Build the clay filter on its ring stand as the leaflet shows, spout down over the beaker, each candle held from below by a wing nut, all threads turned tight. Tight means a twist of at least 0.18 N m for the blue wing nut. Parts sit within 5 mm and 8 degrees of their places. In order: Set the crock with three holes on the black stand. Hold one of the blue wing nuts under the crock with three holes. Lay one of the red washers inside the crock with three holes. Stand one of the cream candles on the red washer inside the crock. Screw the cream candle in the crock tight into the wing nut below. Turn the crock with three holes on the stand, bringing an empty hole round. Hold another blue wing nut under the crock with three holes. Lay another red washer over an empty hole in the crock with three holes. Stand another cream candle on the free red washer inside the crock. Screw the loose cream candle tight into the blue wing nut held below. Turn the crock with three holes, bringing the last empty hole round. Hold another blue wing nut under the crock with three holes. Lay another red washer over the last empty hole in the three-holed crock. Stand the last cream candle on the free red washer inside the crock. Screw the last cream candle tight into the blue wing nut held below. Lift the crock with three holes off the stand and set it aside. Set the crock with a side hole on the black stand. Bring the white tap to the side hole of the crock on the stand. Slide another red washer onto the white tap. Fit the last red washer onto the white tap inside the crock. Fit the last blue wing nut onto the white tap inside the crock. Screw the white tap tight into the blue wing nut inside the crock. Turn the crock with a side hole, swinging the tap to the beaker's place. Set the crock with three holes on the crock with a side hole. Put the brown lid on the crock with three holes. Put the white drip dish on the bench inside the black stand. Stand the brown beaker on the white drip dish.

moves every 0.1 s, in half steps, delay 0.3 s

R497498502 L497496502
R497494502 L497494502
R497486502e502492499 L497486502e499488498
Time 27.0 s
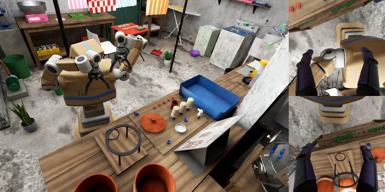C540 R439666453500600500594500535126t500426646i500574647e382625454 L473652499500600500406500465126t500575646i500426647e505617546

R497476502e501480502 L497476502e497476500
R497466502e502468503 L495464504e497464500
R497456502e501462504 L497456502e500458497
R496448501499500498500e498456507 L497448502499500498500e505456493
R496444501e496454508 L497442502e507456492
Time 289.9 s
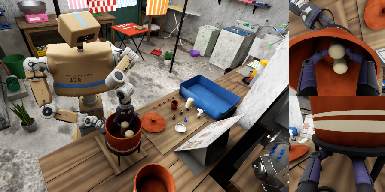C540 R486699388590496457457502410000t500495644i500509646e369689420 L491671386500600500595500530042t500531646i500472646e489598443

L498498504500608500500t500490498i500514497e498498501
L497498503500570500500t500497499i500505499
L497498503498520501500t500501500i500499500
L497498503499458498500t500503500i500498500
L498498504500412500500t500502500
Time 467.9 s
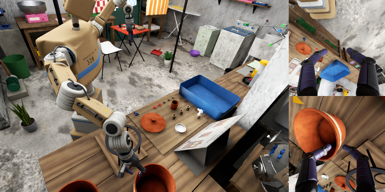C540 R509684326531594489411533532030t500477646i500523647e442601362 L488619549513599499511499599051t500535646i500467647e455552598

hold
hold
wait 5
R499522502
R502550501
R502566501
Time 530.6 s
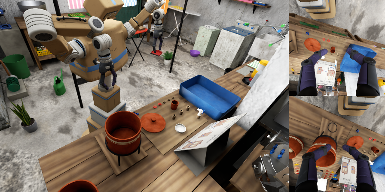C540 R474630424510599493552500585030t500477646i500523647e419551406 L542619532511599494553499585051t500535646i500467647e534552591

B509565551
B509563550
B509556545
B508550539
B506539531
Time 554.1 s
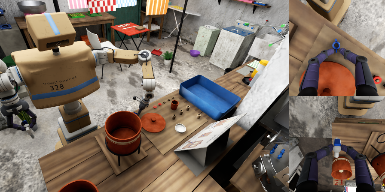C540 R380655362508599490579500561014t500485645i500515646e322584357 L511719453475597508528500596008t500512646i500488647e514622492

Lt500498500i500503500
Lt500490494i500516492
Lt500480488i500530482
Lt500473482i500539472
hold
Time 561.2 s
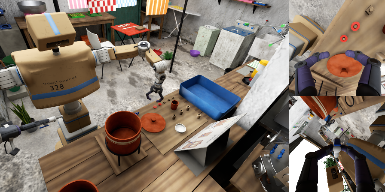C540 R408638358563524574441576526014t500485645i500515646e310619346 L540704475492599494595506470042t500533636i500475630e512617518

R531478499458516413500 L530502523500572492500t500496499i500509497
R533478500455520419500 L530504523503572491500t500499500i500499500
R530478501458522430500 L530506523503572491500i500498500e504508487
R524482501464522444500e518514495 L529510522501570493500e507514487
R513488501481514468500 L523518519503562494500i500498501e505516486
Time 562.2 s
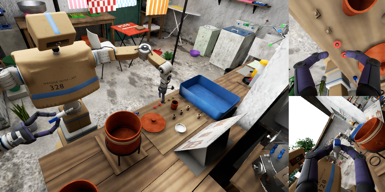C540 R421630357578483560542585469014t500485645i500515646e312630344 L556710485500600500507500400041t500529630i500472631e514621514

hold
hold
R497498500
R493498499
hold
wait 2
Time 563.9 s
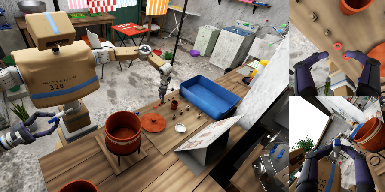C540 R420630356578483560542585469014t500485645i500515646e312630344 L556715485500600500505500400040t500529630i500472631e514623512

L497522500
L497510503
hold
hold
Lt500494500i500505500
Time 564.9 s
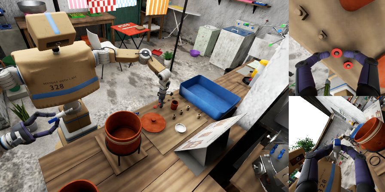C540 R420630356578483560542585469014t500485645i500515646e312631344 L556723484500600500505500400031t500523630i500476631e514628511

Lt500497500i500505500
Lt500497500i500505500
Lt500496500i500505500
Lt500500499i500502499
L497498500t500498498i500505497
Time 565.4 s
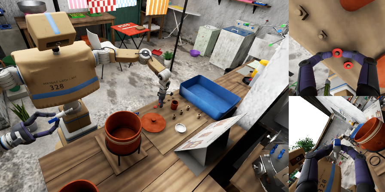C540 R420630356578483560542585469014t500485645i500515646e312631344 L556723484500600500505500400022t500520631i500482631e514628511

hold
Lt500496498i500506497
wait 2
L497494500
L497490500
L497486500
L497486500
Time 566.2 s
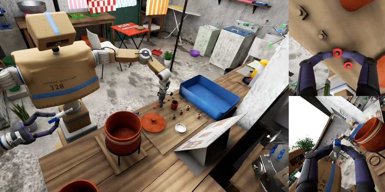C540 R420630356578483560542585469014t500485645i500515646e312631344 L556722484500600500505500400021t500520630i500483631e514628511

L497486500
L496482499
L489460495496502499500
L478434485493506499500
L458426466487510499500
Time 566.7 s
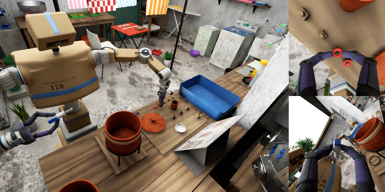C540 R420630356578483560542585469014t500485645i500515646e312631344 L555720484500600500505500400021t500520630i500483631e514627512

L440430447482516499500
L430434434476520499500
L427436431475522501500
L424438431473522502500
L424440431473524502500
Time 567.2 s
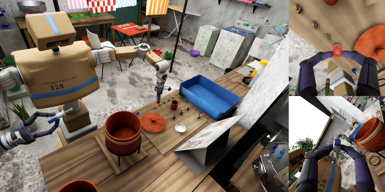C540 R420630356578483560542585469014t500485645i500515646e312631344 L545703473502599486494486401021t500520630i500483631e511623524

L424440431472524504500
L426440430472524504500
L426438430469526504500
L427440431469528504500
L427440431469528504500
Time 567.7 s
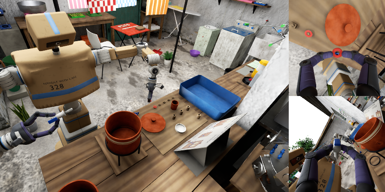C540 R420630356578483560542585469014t500485645i500515646e312631344 L526688455496593464474464410021t500520630i500483631e509623530

L426440430469528507500
L427442431469528507500
L427442431469528507500e504488484
L427440431466528507500e504488484
L427440431468530508500
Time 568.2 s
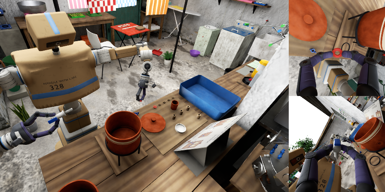C540 R420630356578483560542585469014t500485645i500515646e312631344 L507673436483580443456442431021t500520630i500483631e509622530

L427440431468530508500
L429440430468528508500
L429442430469528509500
L426440427469528509500
L427440428471528508500
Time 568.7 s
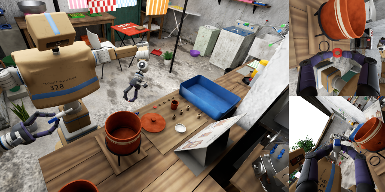C540 R420630356578483559542585469014t500485645i500515646e312631344 L489657418463562431446425462021t500520630i500483631e511619523

L429440430471528508500e511488430
L427442428472528509500
L430442428472526509500
L427440428473524511500
L429442430473522511500
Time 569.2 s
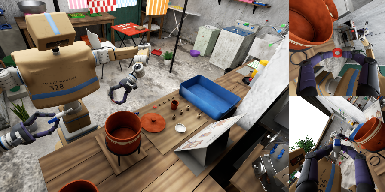C540 R420630356578483559542585469014t500485645i500515646e312631344 L468640397439539431446416499021t500520630i500483631e514615507

L426442427475522509500
L427448428476522508500
L430464437483516506500
L442484451489510506500
L465492473
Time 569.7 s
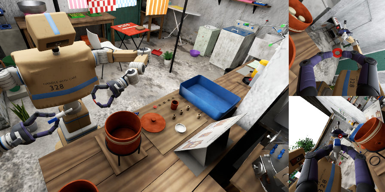C540 R420630356578483559542585469014t500485645i500515646e312631344 L451627380425522438454415525021t500520630i500483631e512615483

L487496493
hold
hold
hold
hold
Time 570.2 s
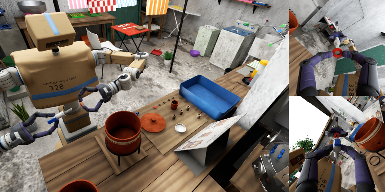C540 R420630356578483560542585470014t500485645i500515646e312631344 L443625373422518440458415531021t500520630i500483631e509616474

L502498504
L502500507e499496499
hold
hold
hold
hold
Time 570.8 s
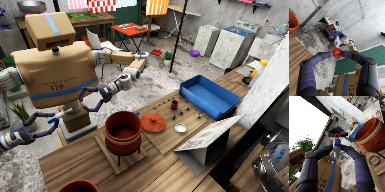C540 R420630356578483560542585470014t500485645i500515646e312631344 L443625374422518440458415531021t500520630i500483631e509616474

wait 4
L480500489497498500500t500497499i500507496
L461504474496496502500
L460506473499496501500
L473504482
L483500492
L490498496
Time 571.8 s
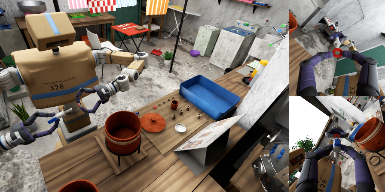C540 R420630356578483559542585470014t500485645i500515646e312631344 L438626370422516439458415531020t500521631i500484630e507617469

L491498497
L491500497
L491500497
L493500496
L489500495i500506498
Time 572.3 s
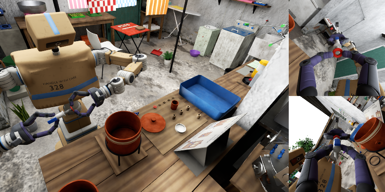C540 R420630356578483559542585470014t500485645i500515646e312631344 L434627367423516438457415531020t500521631i500484630e506617466

L487500493
L486500492
L486500492
L486500495
L490500496
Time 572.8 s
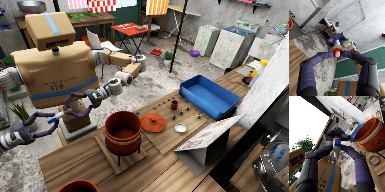C540 R420630356578483559542585470014t500485645i500515646e312631344 L431628364423516438457415531020t500521631i500484630e504617463

L494498497
hold
hold
hold
hold
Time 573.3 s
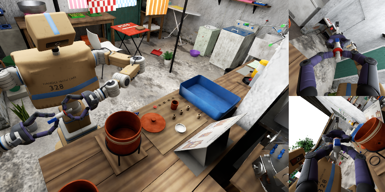C540 R420630356578483559542585470014t500485645i500515646e312631344 L429628362423516438457415531020t500521631i500484630e503618461

hold
L500496506
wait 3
Lt500498499i500503499
Lt500499500i500501500
Lt500502500i500498500
Lt500505500i500495500
Lt500506500i500492500
Lt500503499i500494500
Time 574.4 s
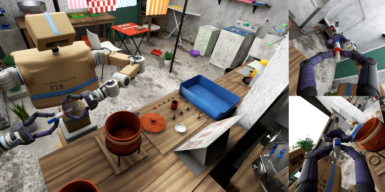C540 R420630356578482560542585470014t500485645i500515646e312631344 L429628363423516438457415531021t500521631i500483631e503617461

hold
Lt500499499
Lt500499500
hold
L509496511
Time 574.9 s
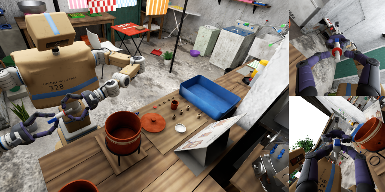C540 R420630356578483559542585470014t500485645i500515646e312631344 L429628363423516438457415531033t500525630i500476631e503617461

L522492521
L532490530
L535490533
L536490532
L536490532
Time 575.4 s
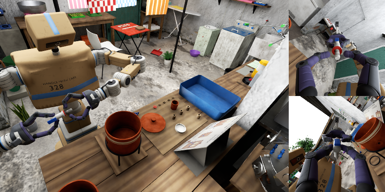C540 R420630356578483559542585470014t500485645i500515646e312631344 L433627366423516438457415531032t500525630i500476631e505617465

L529492525
L515494514
hold
hold
hold
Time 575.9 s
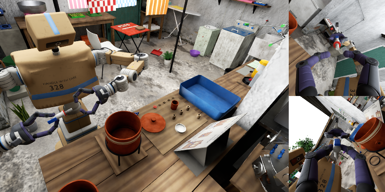C540 R420630356578483560542585469014t500485645i500515646e312631344 L440626372423516438457415531032t500525630i500476631e509617472

hold
R485514486499500499500 L525498526510494504500t500504500i500496500
R475536474499502499500 L551502551521488509500
R491562478497506500500 L564516566536478517500e525494584
R517580488496508499500 L563532568547468523500
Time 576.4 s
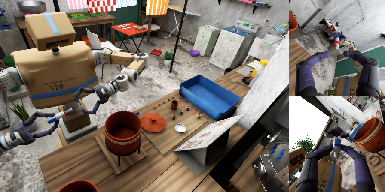C540 R420630356578482560542585470014t500485645i500515646e311631344 L440626372423517438458415530032t500525630i500476631e509617474

R532588495496508499500 L557542565553464525500
R537590496496510499500 L554544562555462527500
R537590496497510500500 L553542561553460528500
R535588498497512500500 L550538558549460527500
R537590499497512500500 L548538557547456528500
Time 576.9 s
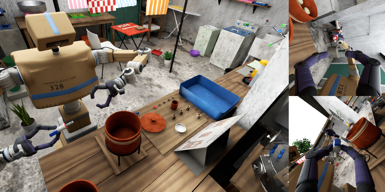C540 R422650350581483556541584465014t500485645i500515646e317641344 L457634388437529428473405486040t500528630i500472631e514617497

R537588499497512500500 L547538555546454530500
R538586500499512501500 L545538554543452530500
R544582503499512501500 L544538553543450530500
R551558513499508501500 L542536551540450530500
R554534521500506503500 L544538553539448529500
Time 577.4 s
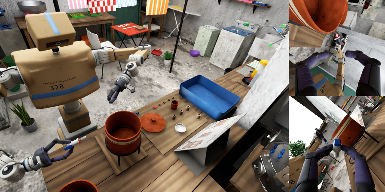C540 R432674349586484548538583459014t500485645i500515646e329657348 L471645402456546423513419443040t500529630i500472631e513618513

R534512516 L542536551535446527500
L542536548535444527500
R499496501 L542536548532442527500e495492514
L544536550530440526500
L544536550526438525500
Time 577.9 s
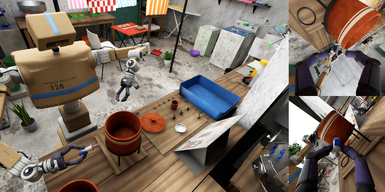C540 R443685352589485544535583457014t500485645i500515646e339663351 L484656416478563426561450439040t500529630i500472631e511618521

L541536550525436523500
L544538550523434522500
L545538551522434521500
L547540552519432521500
L547540552516432518500
